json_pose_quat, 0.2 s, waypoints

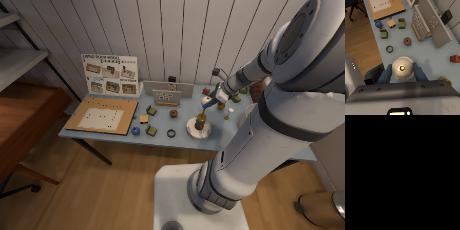R 424 -51 277, 22 45 -87, 90 -43 1, 55. Base. Camera -3 146 752, 60 -3 -80, -6 -100 0
{"arm": {"position": [0.424, -0.051, 0.277], "rotation": [0.135, -0.817, -0.515, -0.221], "gripper": 0.055}, "base": [0.000, 0.000, 0.000]}

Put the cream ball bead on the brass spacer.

{"arm": {"position": [0.424, -0.051, 0.267], "gripper": 0.045}, "base": [-0.001, 0.000, 0.000]}
